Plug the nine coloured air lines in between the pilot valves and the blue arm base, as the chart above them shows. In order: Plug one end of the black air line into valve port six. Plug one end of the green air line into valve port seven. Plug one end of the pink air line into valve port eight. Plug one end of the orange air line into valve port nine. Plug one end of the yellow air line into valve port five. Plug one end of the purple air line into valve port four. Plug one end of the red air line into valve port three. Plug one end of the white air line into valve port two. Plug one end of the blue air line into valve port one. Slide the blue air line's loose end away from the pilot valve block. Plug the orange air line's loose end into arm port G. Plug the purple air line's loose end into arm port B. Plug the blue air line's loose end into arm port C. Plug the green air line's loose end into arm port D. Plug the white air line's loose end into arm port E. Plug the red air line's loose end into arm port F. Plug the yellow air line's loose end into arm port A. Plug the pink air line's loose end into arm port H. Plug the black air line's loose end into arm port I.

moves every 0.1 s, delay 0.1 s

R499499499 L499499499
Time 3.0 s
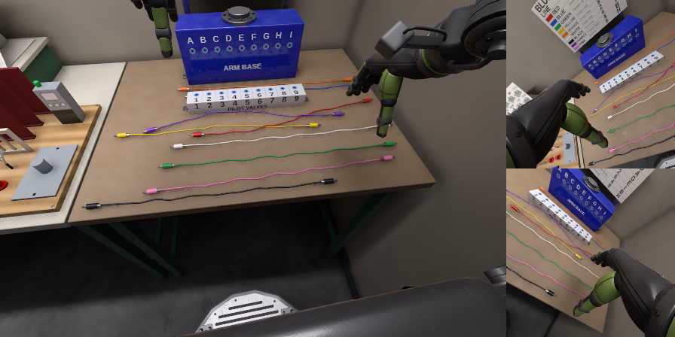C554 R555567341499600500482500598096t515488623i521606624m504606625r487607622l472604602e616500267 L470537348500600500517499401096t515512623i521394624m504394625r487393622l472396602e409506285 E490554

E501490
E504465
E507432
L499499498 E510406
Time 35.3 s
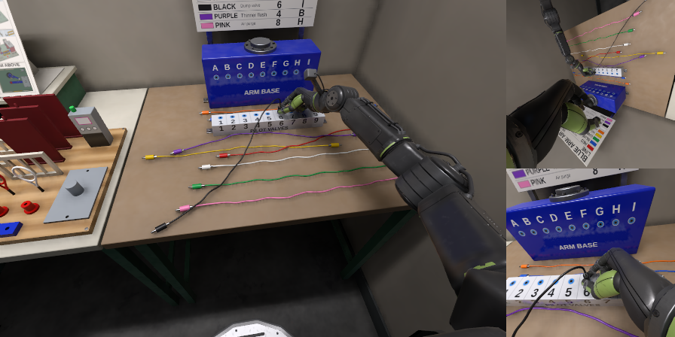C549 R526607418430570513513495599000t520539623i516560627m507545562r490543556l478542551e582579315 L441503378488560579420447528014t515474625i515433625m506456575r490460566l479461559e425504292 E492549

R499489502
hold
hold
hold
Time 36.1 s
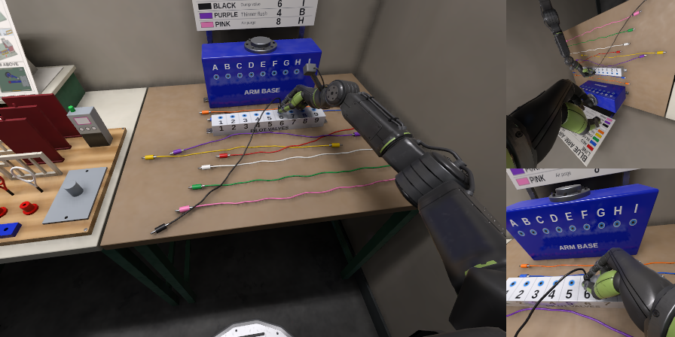C549 R526606417431571511512497599000t518537624i516559626m507545562r490543556l478542551e581578315 L441502378488560579420447528014t515474625i515433625m506456575r490460566l479461559e425504291 E492549

Rt500499500i499501500
Rt500497500i497503500
Rt501496499i499505499
Rt499490500i499509499m500499505r500498504l501498503
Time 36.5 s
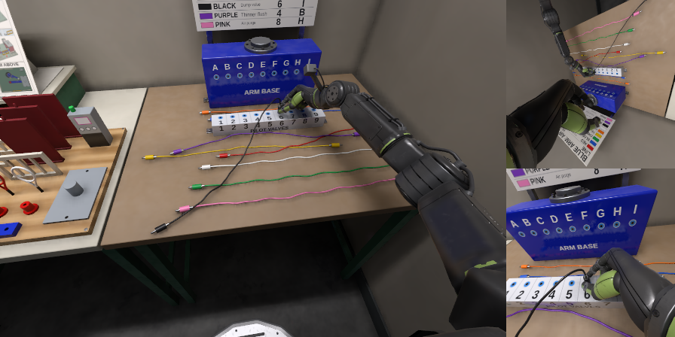C549 R526606418430571511512496599004t517534624i515561627m507545562r490543556l478542551e582578315 L441502378488560579420447528014t515474625i515433625m506456575r490460566l479461559e425504291 E492549

Rt498491500i499507499m500499504r500499504l500499503
Rt498495501i500503500m500499508r500498507l500499504
R500498498m500500505l500499502
R503494498t499501500i500499500r500500504l501498504
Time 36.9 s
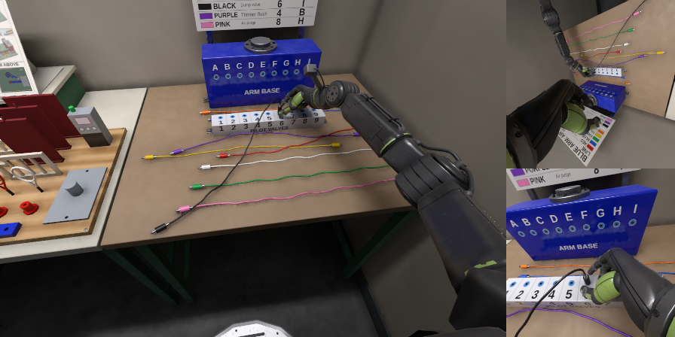C549 R526606418430571511512496599016t516525624i515569626m507543569r490541562l478541555e581578315 L441503378488560579420447528014t515474625i515433625m506456575r490460566l479461559e425504291 E492549

R507489497m499500502r500500502e507493500
R513481496m499500502r500500502l501499503
R520475494500500499500m500500502r500500502
R528479489500499495500m500500502l500500502
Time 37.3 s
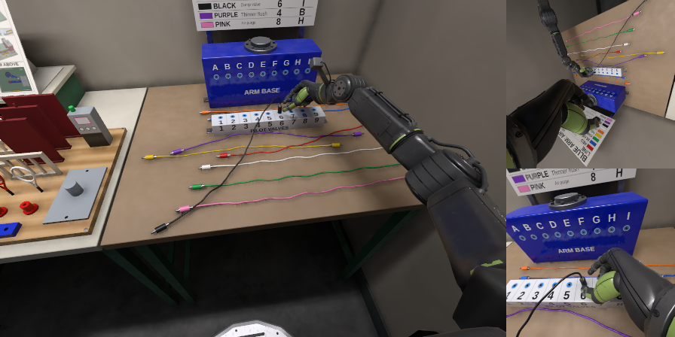C549 R530601417431571511512496599014t515526624i515568626m506543572r490540565l479539558e585575315 L441503378488560579420447528014t515474625i515433625m506456575r490460566l479461559e425504291 E492549

R534486483500498491500m500500502
R540494477500497488500
R544499473499496485500
R545502471499496484500
